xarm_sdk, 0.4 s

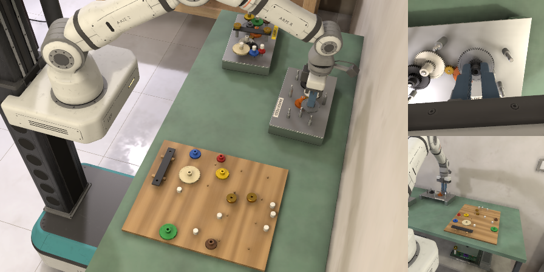R 721 178 941, 0 0 -100, 0 -100 0, 12. Base. Camera 714 -822 1893, -20 62 -76, 95 31 0
arm.set_servo_cartesian([720.6, 177.9, 940.7, -179.8, -0.1, -0.2])
arm.set_gripper_position(95)
base.move(0.0, 0.0, 0.0)

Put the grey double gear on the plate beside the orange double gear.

arm.set_servo_cartesian([720.8, 178.0, 923.6, -179.8, 0.0, -0.2])
arm.set_gripper_position(3)
